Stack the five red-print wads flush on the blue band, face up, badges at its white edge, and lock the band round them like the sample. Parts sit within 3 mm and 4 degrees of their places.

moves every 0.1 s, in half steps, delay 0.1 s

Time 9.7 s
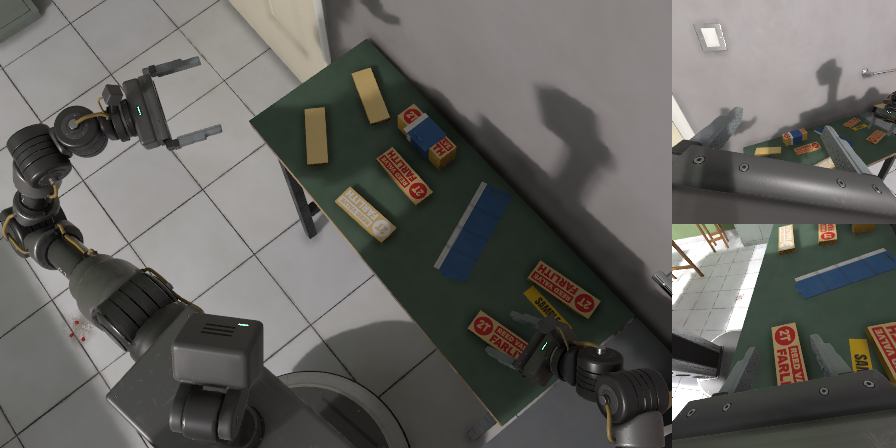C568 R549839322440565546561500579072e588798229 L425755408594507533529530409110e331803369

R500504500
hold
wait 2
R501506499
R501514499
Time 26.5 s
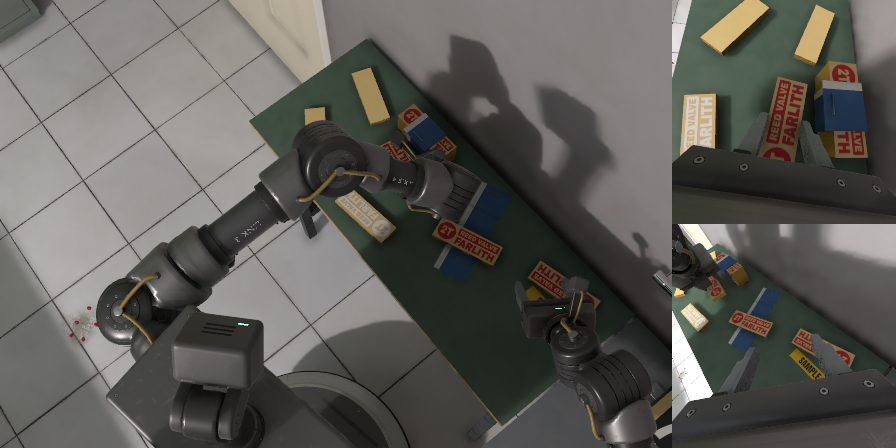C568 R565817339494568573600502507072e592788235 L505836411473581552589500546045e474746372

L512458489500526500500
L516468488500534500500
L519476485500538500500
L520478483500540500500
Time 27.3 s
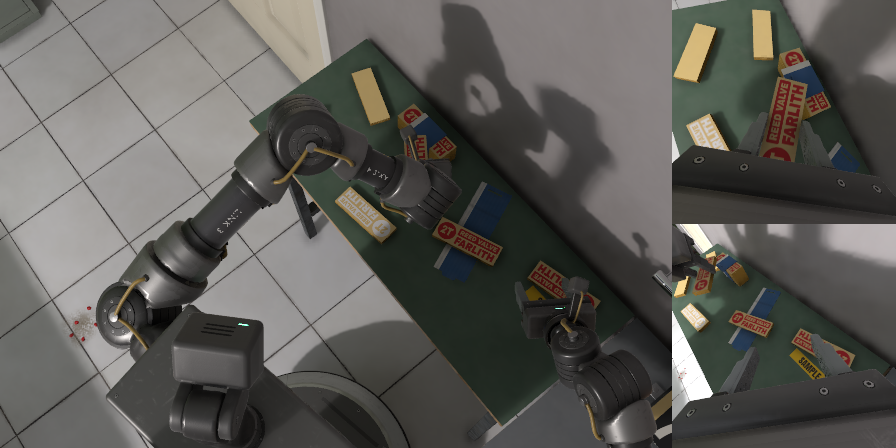C568 R565817339494568573600502507072e592788235 L513825405502581559600500497045e467730374

L520482480499538499500e472488523
L520486480499540499500
L522488482500540500500e469494526
L520492480500540500500e469504532
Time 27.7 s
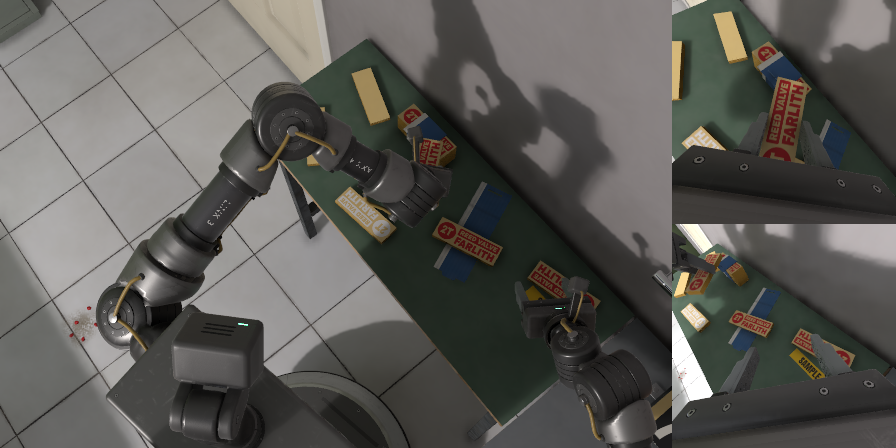C568 R565817339494568573600502507072e592788235 L517822401518581556595500469045e461728379

L520494480500540500500
L520496480500540500500
L520498478500540500500
L520496478499540499500
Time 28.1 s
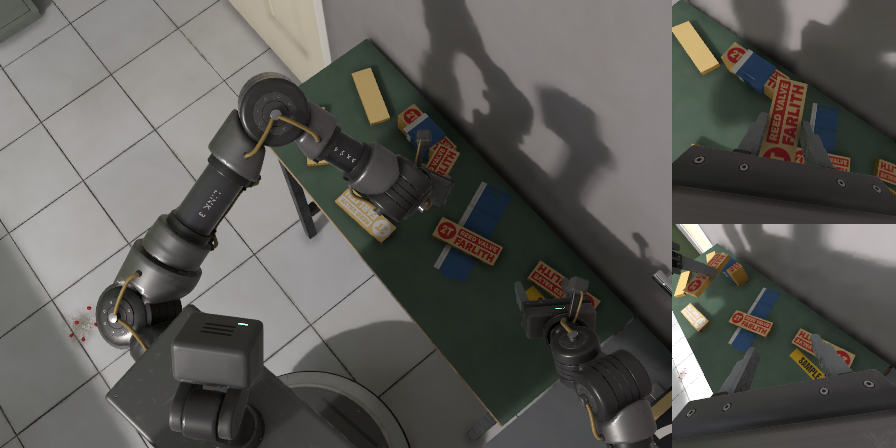C568 R565817339494568573600502507072e592788235 L521821397532581549583501444045e455728384

L520496478499540499500
L518496476499540499500
L518498476500540500500
L518498476500540500500
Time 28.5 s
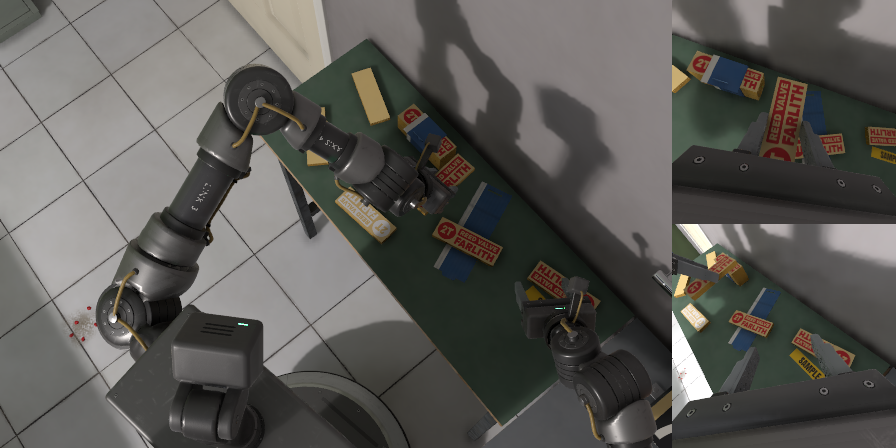C568 R565817339494568573600502507072e592788235 L525820392545581537564500423045e449728389

L518498476500540500500
L517496478499540499500e473506519
L516496476499540499500e475504516
L516498476500540497500
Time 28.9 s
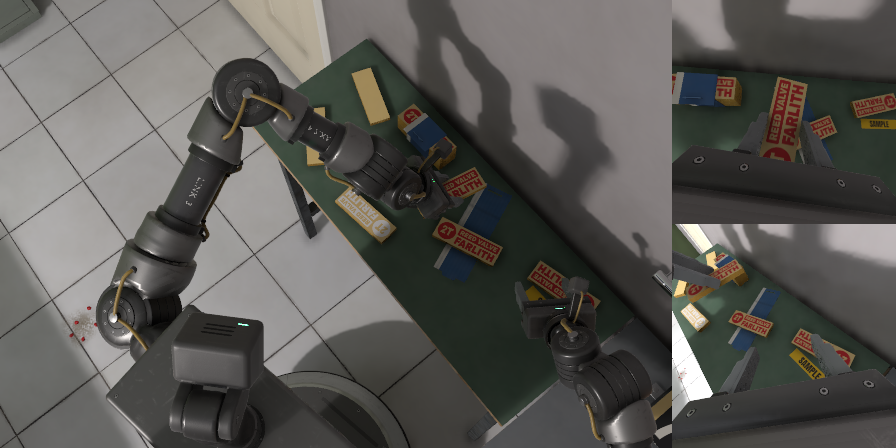C568 R565817339494568573600502507072e592788235 L529820387553581523540500408045e444729392

L517502475501540499500
L517506478500540500500
L516508476500540500500
L514512475500540500500
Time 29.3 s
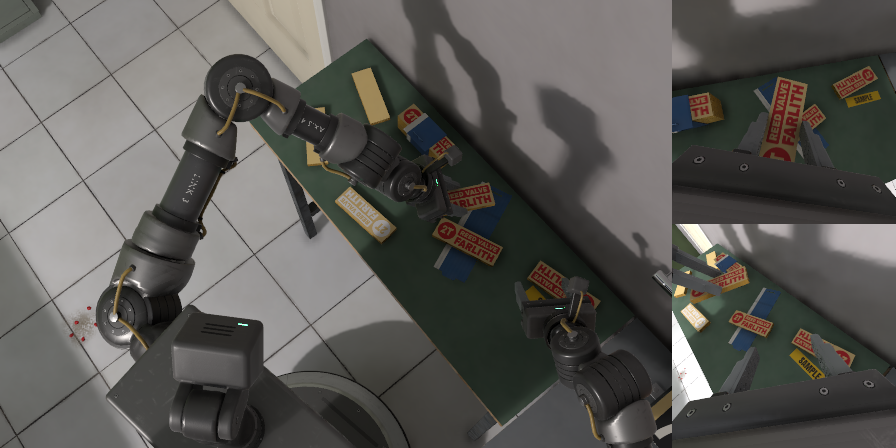C568 R565817339494568573600502507072e592788235 L532821382558581507513500401045e442732395

L514512475500540500500
L514514475500540500500
L514514475499540499500
L514514475499540499500e511514499
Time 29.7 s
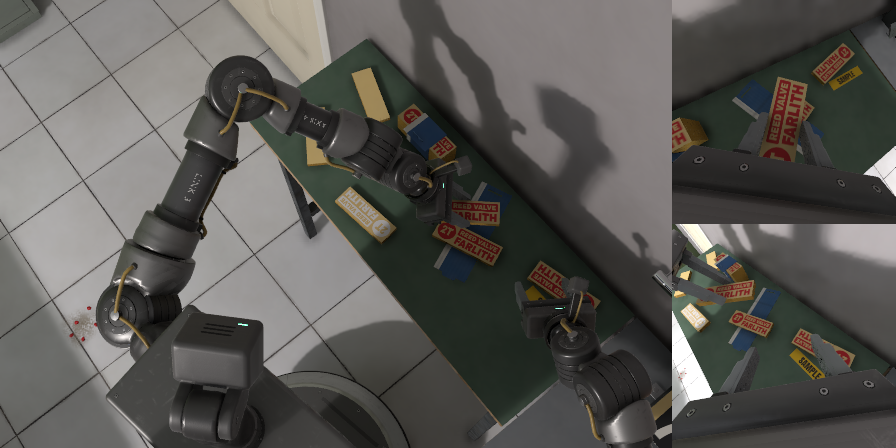C568 R565817339494568573600502507072e592788235 L535824377558581491484500401045e442737397

L513512477500540500500
L513516477500538500500
L510520480500534500500
L509528484500528500500e513538504
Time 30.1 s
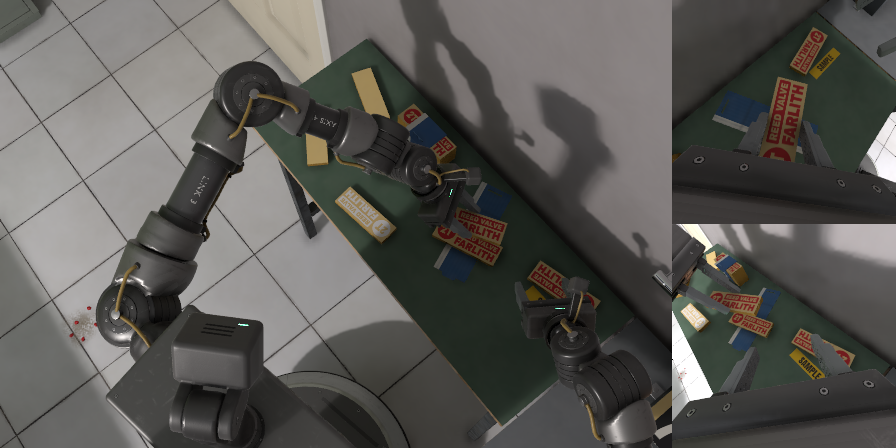C568 R565817339494568573600502507072e592788235 L538827372553581476459500409045e446740396

L505538488500520500500e513550506
L502548491500512500500e512546505
L501548496e511538502
L500542500501502499500e511528499
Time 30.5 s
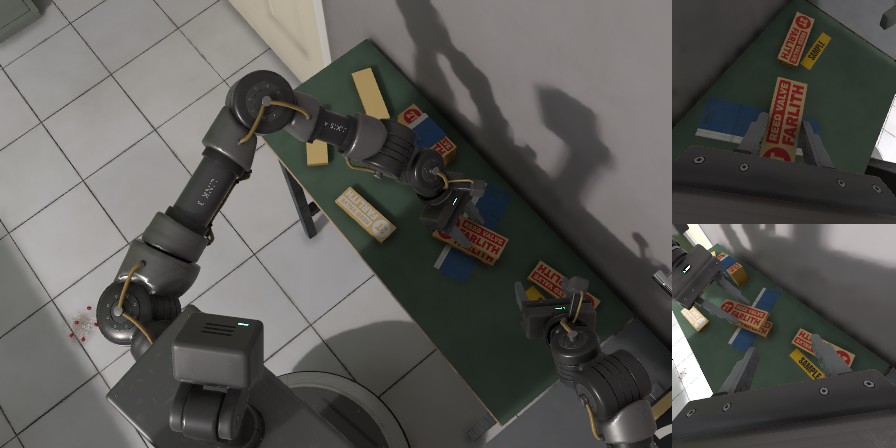C568 R565817340494568573600502507072e592788235 L539836370550581470450500414045e448749397

L500530500e504520501
L500516500
hold
hold
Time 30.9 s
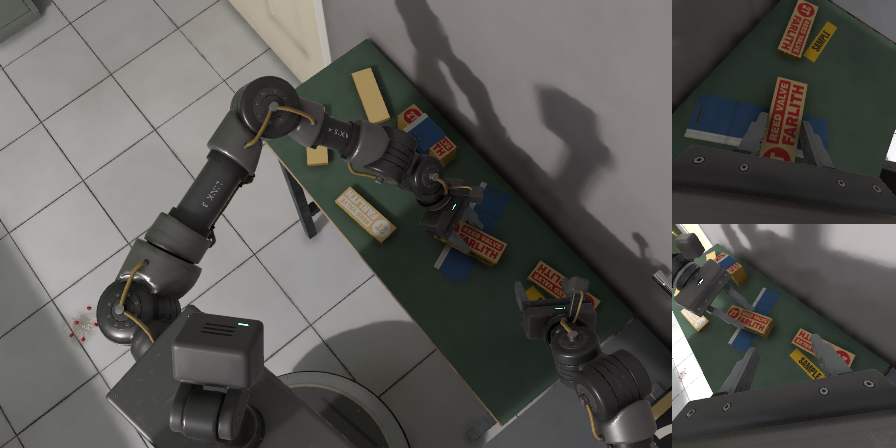C568 R565817340494568573600502507072e592788235 L539841370551581470449500414045e449752397

hold
L497504500
L496510502499498501500
L495516503
L495518503
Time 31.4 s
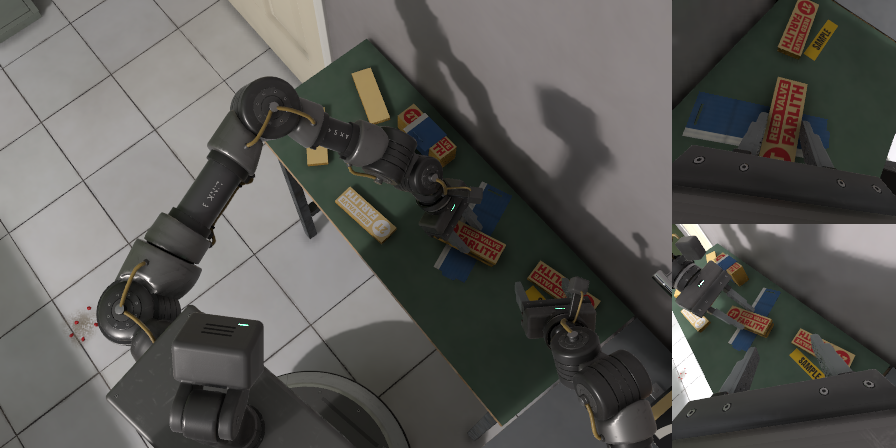C568 R565817339494568573600502507072e592788235 L538842371551581470450500414045e449753397

L496514502
L499510501
L500504500
hold
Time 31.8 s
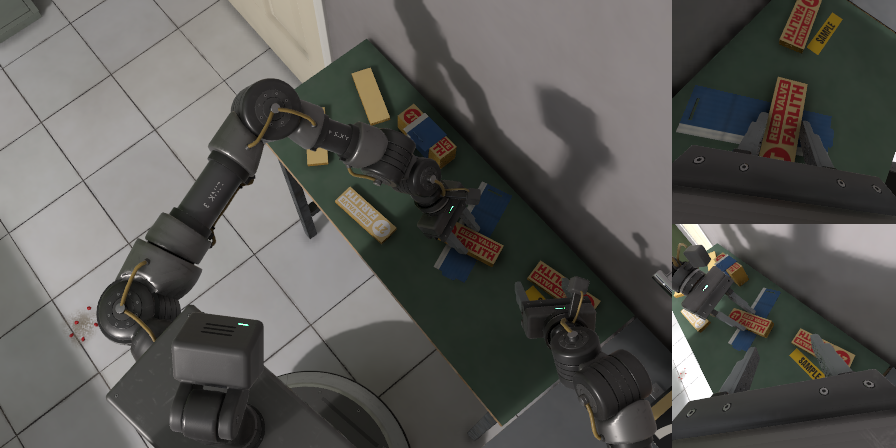C568 R565817339494568573600502507072e592788235 L538845371551581470450500413045e449755397

hold
hold
L500500500500500500528
hold
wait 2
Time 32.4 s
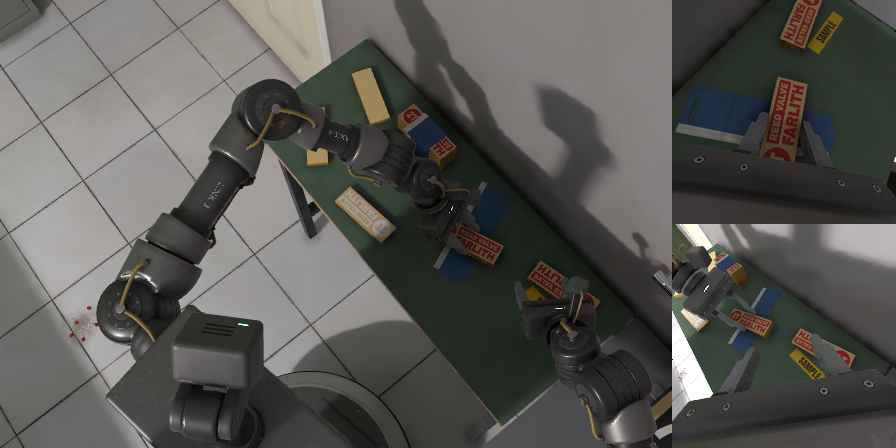C568 R565817339494568573600502507072e592788235 L538845371550581471450500413056e449755397

hold
hold
L500498500
R501500501500504500500 L499490499
R504502501499510501500 L497480500
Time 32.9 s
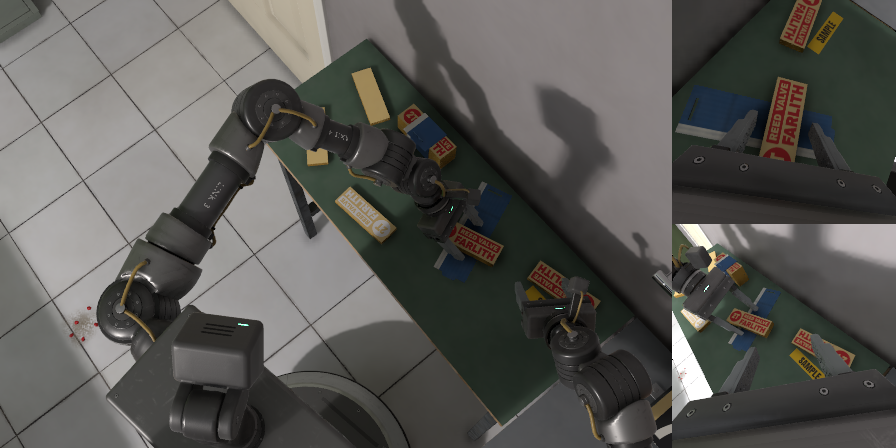C568 R565817339494568573600502507072e592788236 L538845371550581470450500413073e449754397

R506502503499518501500 L488466508500502500500
R509504505499526501500 L474456517501504501500
R512506508499532501500e500482530 L455450529503508503500
R513506509497538500500e505464537 L438450539503512503500e439464520
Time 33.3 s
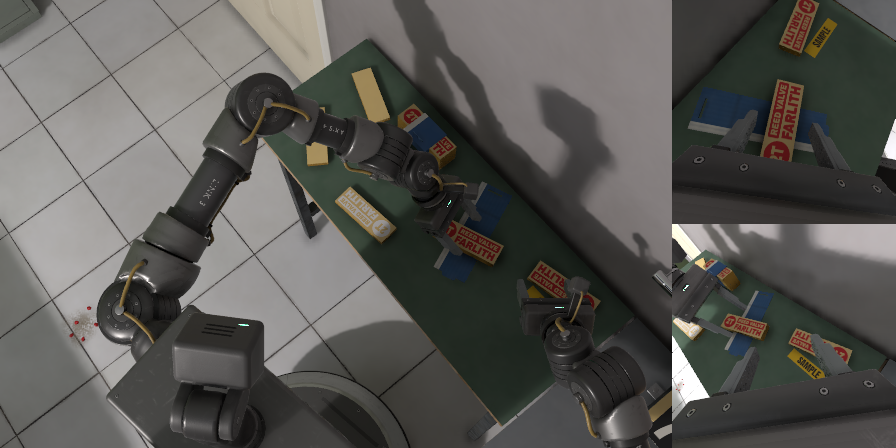C568 R567818341506569572599503489072e592787239 L533836374549582470448500415073e443748399

R516506506497540500500e505448542 L424452550504516504500e428468524
R515506508499540501500e503442548 L414458557503518505500
R516508506497540503500e499436555 L407466562503520505500e423476520
R516508506497540503500e492432566 L404474562505520507500e422482519
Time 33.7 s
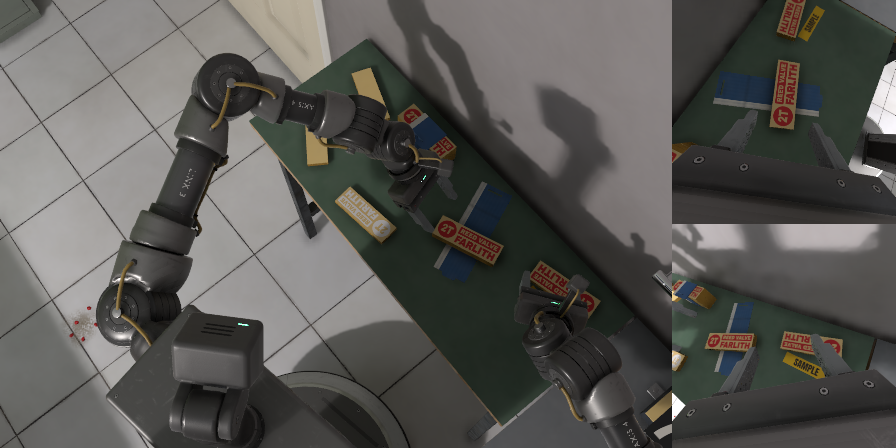C568 R570819342522570568594504466072e592775249 L519828384544584467439501421073e428741404

R514508505496540502500e487430572 L404482562506518505500e429490514
R514510505496540502500e479428578 L404486562506520505500e431490511
R516510503497540503500e472426580 L402490562506520505500e434498511
R514512502497540503500e466428580 L403494564505520507500e442500508
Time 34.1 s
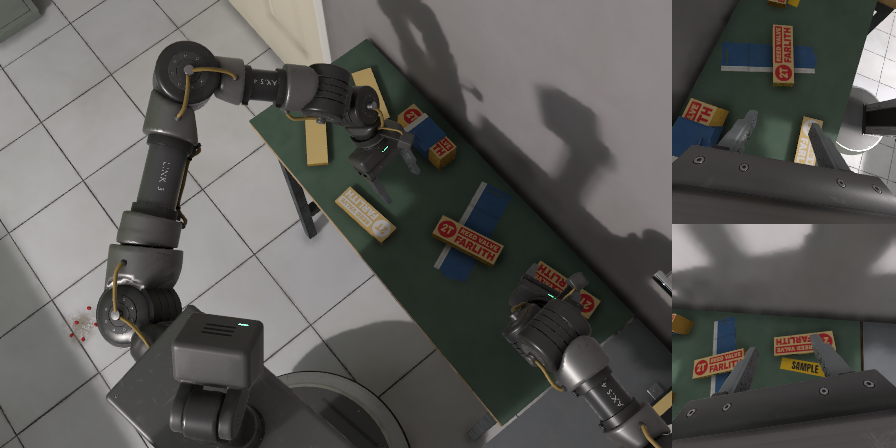C568 R573821343539571558581504441072e589761263 L499825397537586465429502430073e413740407

R514512502497540503500e459434582 L405500565505520507500e449504506
R513514504496540502500e452438581 L405506565505520507500e456502504
R514514502497542500500e446442578 L403514564506518505500e462504504
R514512502499542501500e446450572 L406520561506518505500e472506502
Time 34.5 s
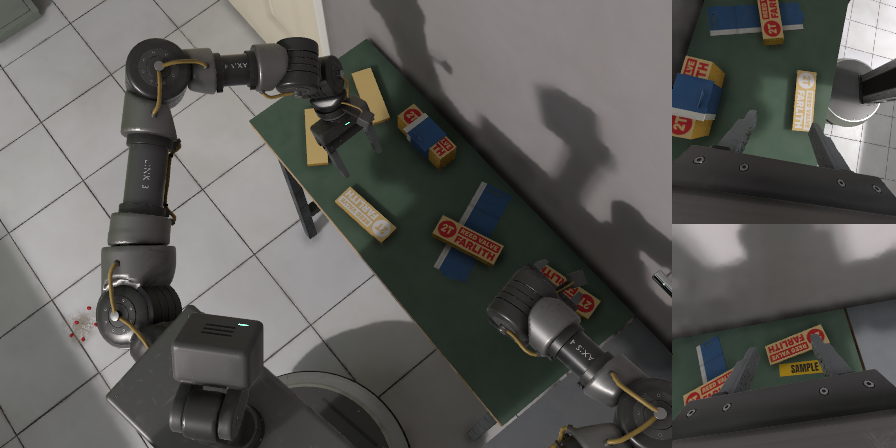C568 R576824344552573544561504421072e580749279 L480825410529589464420501440073e403741408

R511512502499540501500e444456566 L415522556503518505500
R511512502497540503500e444460560 L428520548503516505500
R511514502497540503500e442468559 L447516536504510504500
R510514501497540503500e439472556 L466508523503506503500
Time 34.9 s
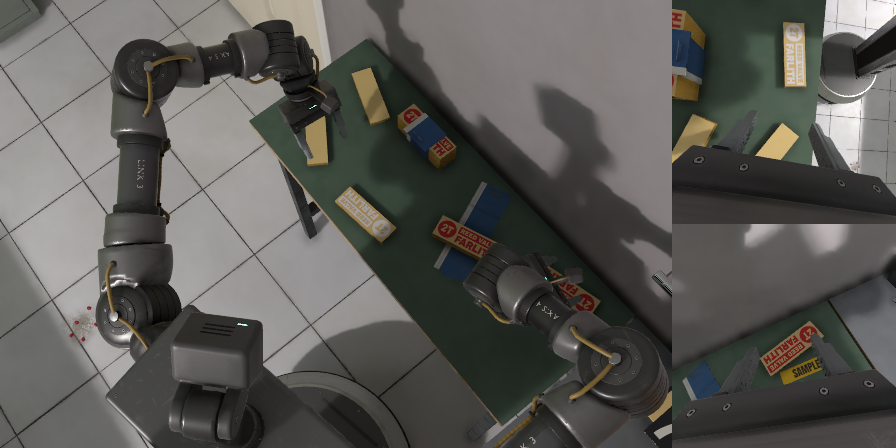C568 R579827344561574527536504407072e569741292 L463829421522590463414500450073e400741408

R508516500497540503500e441478552 L484504512
R510516501497540503500e439484550
R510516501497538503500e443492546
R510518501499538501500e451508542
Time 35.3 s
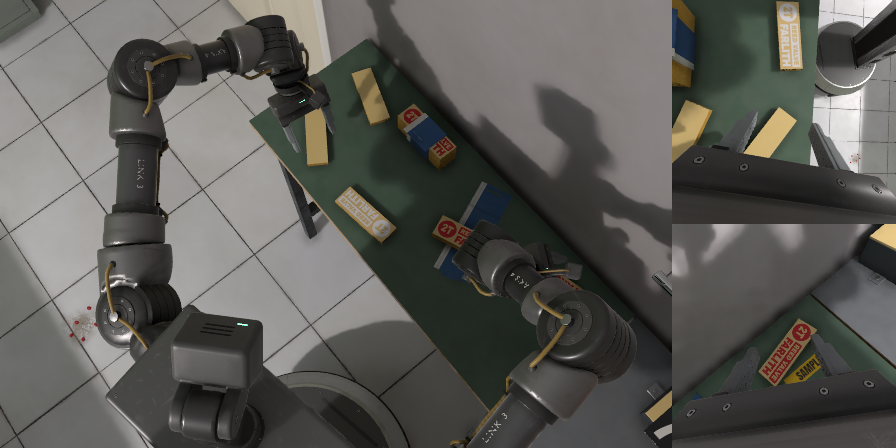C568 R581830344565576508509503400072e557737302 L460830423521591463413500451073e400741408

R507518501499540501500
R507520501497540503500e464532537
R507522501497538503500e461528535
R507522501499534501500
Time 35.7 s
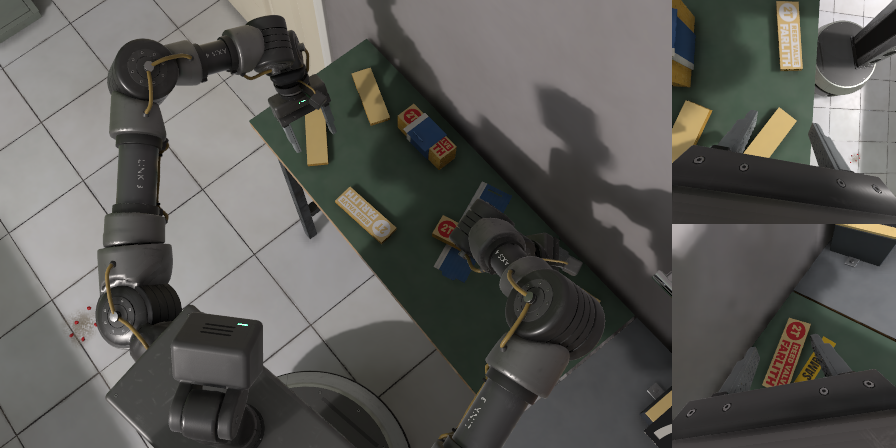C568 R583834344563577489481501402072e550742310 L460830423520591464413500451073e400741408

R504522501499528501500
R503524500499522501500
R503522500499514501500
R503518500
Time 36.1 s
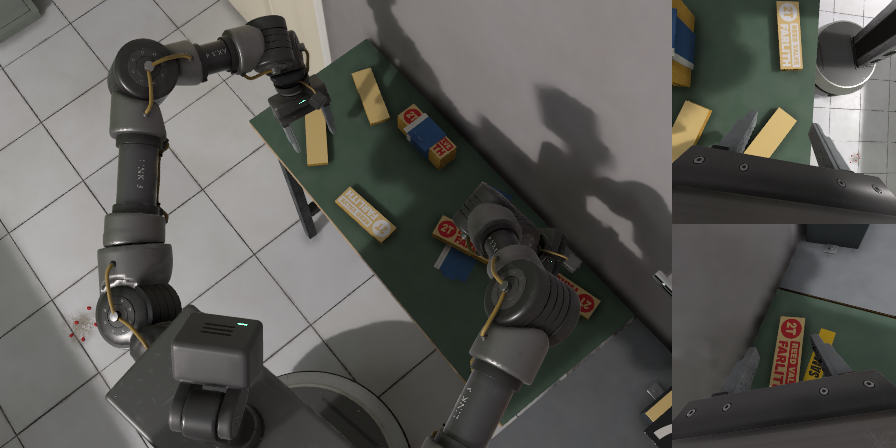C568 R583839345559577476463500407072e546750314 L460830423520591464413500451073e400741408

R500508500
hold
hold
hold
